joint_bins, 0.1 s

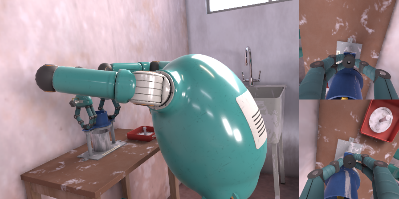R joints 104 49 -67 94 93 -95 -130, 510 -85 154, 1 2 -100, -95 -31 -1, 20, tips 0 -20 144, 12 17 145, -12 18 146. L joints 113 52 -81 95 -79 87 73, 506 91 154, 0 0 -100, 100 10 0, 20, tips 0 20 144, 12 -19 146, -12 -16 145. Torso joints 431. Base. Camera -396 939 454, 53 -83 -17, -85 -52 -10

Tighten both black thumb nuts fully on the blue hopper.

128 128 128 128 128 128 128 11 128 128 128 128 128 128 128 128 128 127 128 130 128 127 129 98 11 128 128 128 128 128 128 128 128 128 128 128 128 128
